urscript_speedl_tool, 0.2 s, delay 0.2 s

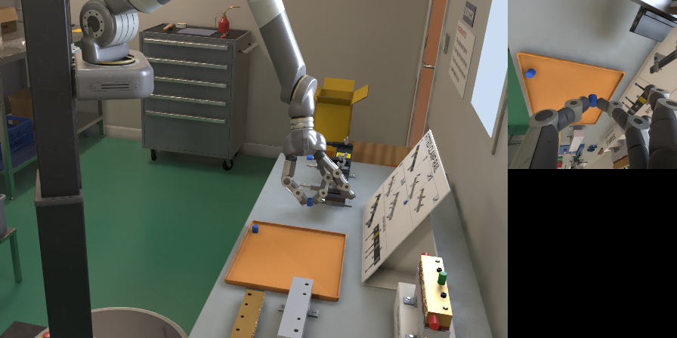R 176 612 1306, 15 93 -35, 99 -16 1, 10, tips 0 -16 175, 30 98 175, 0 17 177, -30 103 172. Base. Camera 730, 2 38 92, 100 -5 0

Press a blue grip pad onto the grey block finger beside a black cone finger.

speedl(in_tool([0.071, -0.011, -0.071, -0.30, 0.06, 0.68]), a=5)
rq_move(255)
set_thumb([0.000, 0.000, 0.000])
set_index([0.000, -0.005, 0.002])
set_middle([0.000, 0.000, 0.000])
set_ring([0.000, -0.014, 0.002])
set_base([0.000, 0.000, 0.00])
